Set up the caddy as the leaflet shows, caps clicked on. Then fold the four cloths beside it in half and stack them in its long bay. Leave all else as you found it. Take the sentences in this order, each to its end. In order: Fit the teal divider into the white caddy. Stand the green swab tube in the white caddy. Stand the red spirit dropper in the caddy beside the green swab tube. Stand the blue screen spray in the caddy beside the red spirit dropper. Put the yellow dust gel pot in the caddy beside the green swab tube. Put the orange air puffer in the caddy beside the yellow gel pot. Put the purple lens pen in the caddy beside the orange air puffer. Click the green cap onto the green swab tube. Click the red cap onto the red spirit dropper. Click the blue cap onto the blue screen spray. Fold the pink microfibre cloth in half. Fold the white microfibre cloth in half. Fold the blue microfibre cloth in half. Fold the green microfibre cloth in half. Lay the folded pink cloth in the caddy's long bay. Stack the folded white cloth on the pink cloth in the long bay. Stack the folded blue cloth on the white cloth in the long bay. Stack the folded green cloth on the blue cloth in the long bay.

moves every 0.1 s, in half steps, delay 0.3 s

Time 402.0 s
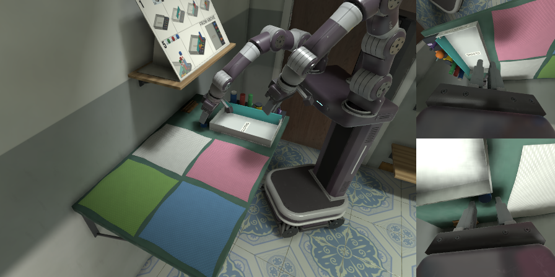C540 R491675486467593518453500412043e563589506 L551631436478593530420500440015e618539441

R499510502
R499510502
R499510502
R501510504
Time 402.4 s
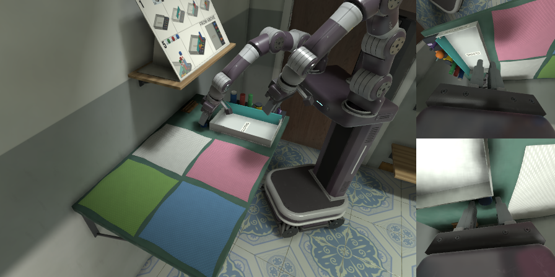C540 R491676486467593518453500412043e563589507 L551631436478593530420500440015e618539441

R501508504
R499508502
R499508502
R499506502
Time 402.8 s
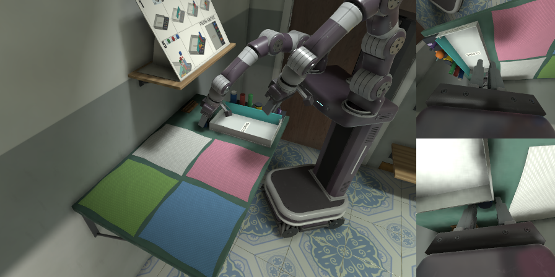C540 R490679487467593518453500412043e562592507 L551631436478593530420500440015e618539441

R501504503
hold
hold
hold
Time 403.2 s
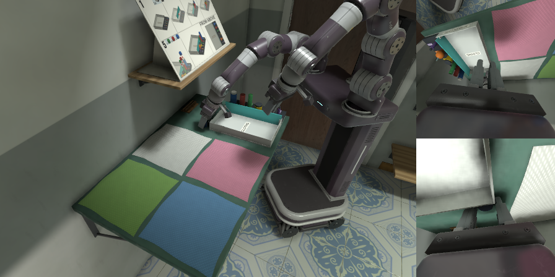C540 R490681487467593518453500412043e562594506 L551631436478593530420500440015e618539441

R502498501500500500460
R502498501500500500460
R502498501500500500469
hold
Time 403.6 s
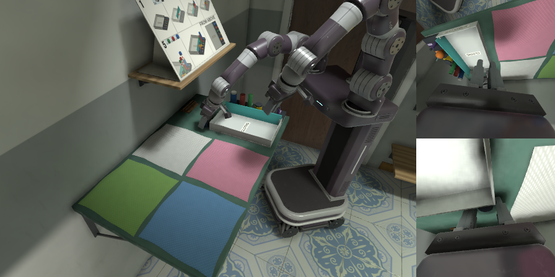C540 R490681487467593518453500412042e562593507 L551631436478593530420500440015e618539441

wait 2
R503484503499500502500
R507470505501500503500
R511460506503498503500
R514454509503500503500
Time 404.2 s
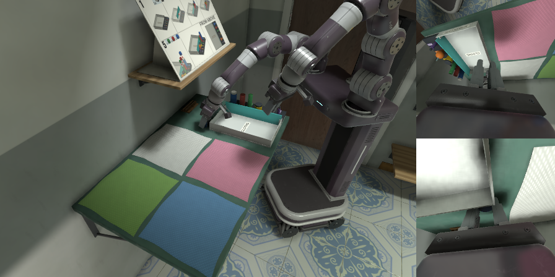C540 R490681487467593518453500412031e562594506 L551631436478593530420500440015e618539441

R523448514502500505500
R533446520
R541448527501500503500
R546452531503502503500
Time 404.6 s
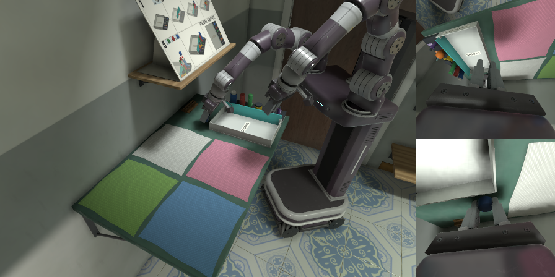C540 R493671488463591519453500412031e565582507 L551631436478593530420500440015e618539441

R550458534
R549464536502500501500
R550470539
R551472541
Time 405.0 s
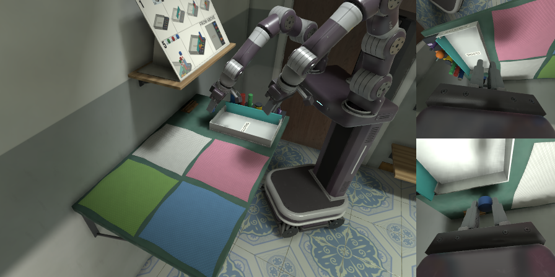C540 R501662493461590520453499412031e571571510 L551631436478593530420500440015e618539441

R553474544
R552476546499502497500
R553478548
R553478548501500496500
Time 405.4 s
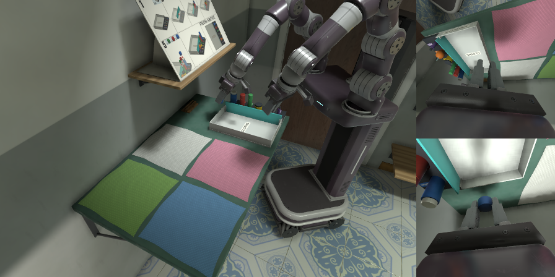C540 R511656501461590520454499411031e578559515 L551631436478593530420500440015e617539441

R548482551499500496500
R541488552
R533498552498502495500
R525506549498502493500
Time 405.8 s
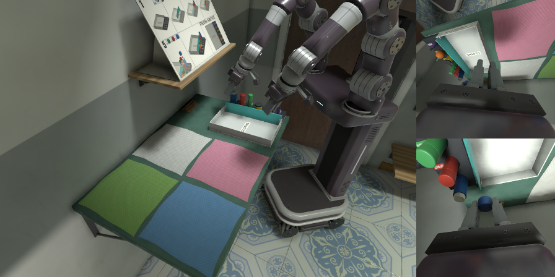C540 R522651511462590519454499411031e586550522 L551631436478593530420500440015e617539441

R517514538
R509516522499500496500
R506510508
hold
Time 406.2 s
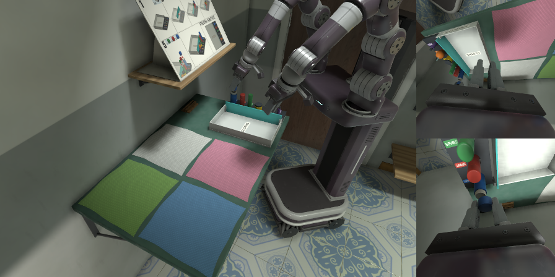C540 R528651521466592518453499412031e590546528 L551631436478593530420500440015e617539441

hold
hold
R499500502
R500502500
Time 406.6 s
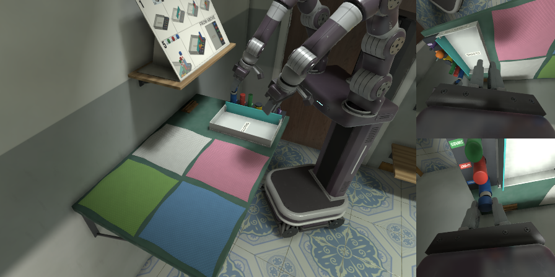C540 R529654523467593518453500412031e589546529 L551631436478593530420500440015e617539441

R500504500
R500504500
R500504500
R502504501
R502504501
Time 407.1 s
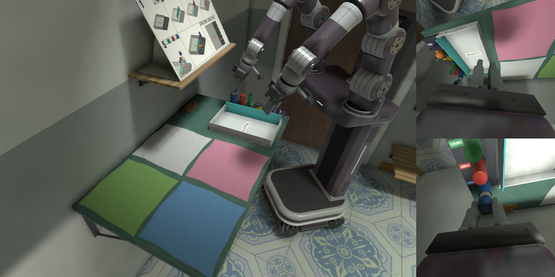C540 R528654523467593518453500412031e589547529 L551631436478593530420500440015e617539441

R502504501
R502504501
R502504501
R502504501
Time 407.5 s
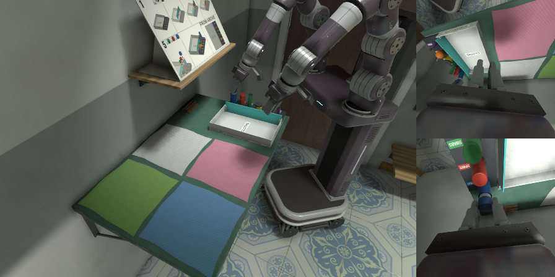C540 R528655523467593517453500412031e588547529 L551631436478593530420500440015e617539441

R502506501
hold
R501504503
R501504503
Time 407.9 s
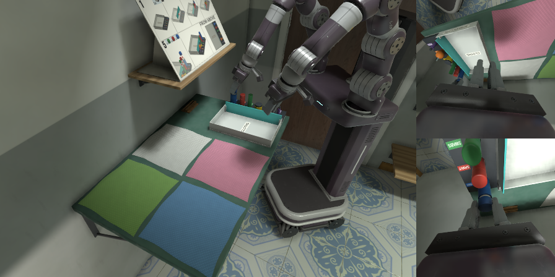C540 R528657523467593517453500412031e587548528 L551631436478593530420500440015e617539441

R502498501
hold
hold
hold
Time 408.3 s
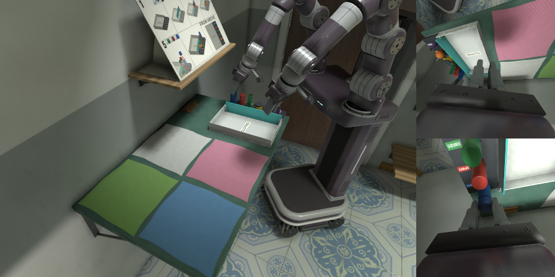C540 R528658523467593517453500412031e587548528 L551631436478593530420500440015e617539441

hold
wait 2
R502500501
hold
R501502503
